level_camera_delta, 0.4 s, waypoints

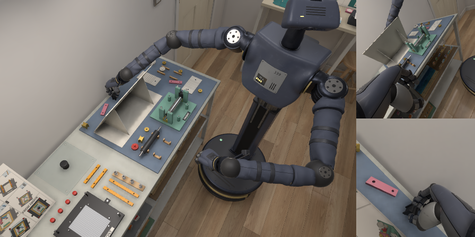R -346 1151 972, 0 100 0, -95 0 30, 16, tips 15 29 124, 21 61 126, 4 61 125, -12 55 122, -28 57 109. L 172 1009 464, 0 100 3, 55 2 -83, 34, tips 15 -23 125, 21 -72 126, 4 -71 125, -12 -72 122, -27 -74 110. Base. Camera 1194, 3 82 57, 100 -4 0

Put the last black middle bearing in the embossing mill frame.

R500500500500500500485t501511497i500493498m500496499r500500500l500500500 L500500500t500500500i500500500m500500500r500500500l500500500 B500500500
